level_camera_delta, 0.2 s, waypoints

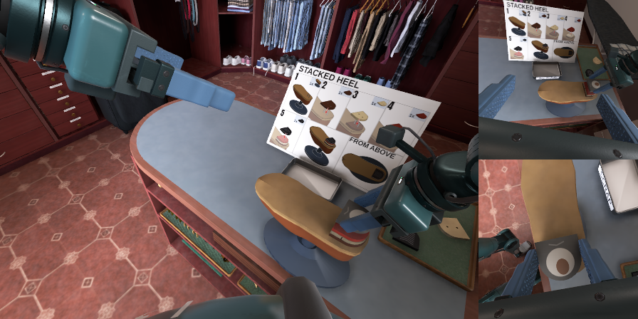R 208 351 232, -34 90 29, 65 0 76, 55. L -53 116 258, 68 56 48, 58 -1 -81, 110. Base. Camera 571, 0 69 73, 100 0 0

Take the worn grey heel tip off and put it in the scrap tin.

R500492517500503500486 B500500500
